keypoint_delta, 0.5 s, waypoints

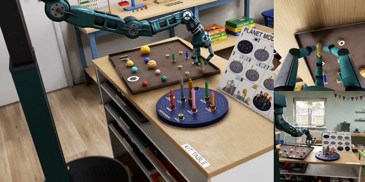R 238 697 1578, -1 100 1, -92 -1 38, 25, tips 0 -21 153, 19 11 153, -18 10 152. Base. Camera 755, -6 46 89, 99 12 0

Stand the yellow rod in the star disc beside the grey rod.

R499500501488499504516500492t500508500i492495500m506497500 B500500500
